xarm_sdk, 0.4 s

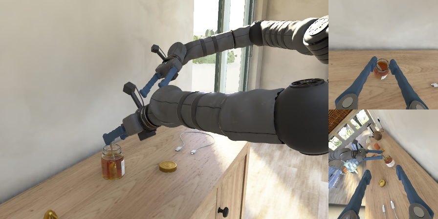R 503 -515 234, 55 71 -43, 61 -70 -38, 80. L 644 -316 140, 51 -68 -52, -80 -60 0, 40. Camera 649 480 445, -18 -95 -27, -98 18 0
right.set_servo_cartesian([502.9, -514.5, 233.9, -138.8, -55.1, 5.3])
right.set_gripper_position(548)
left.set_servo_cartesian([644.0, -315.7, 140.1, 179.6, -58.6, -52.7])
left.set_gripper_position(274)

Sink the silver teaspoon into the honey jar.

right.set_servo_cartesian([502.9, -514.4, 234.0, -138.9, -55.0, 5.4])
left.set_servo_cartesian([598.1, -254.8, 203.1, 179.7, -58.6, -53.0])
left.set_gripper_position(489)
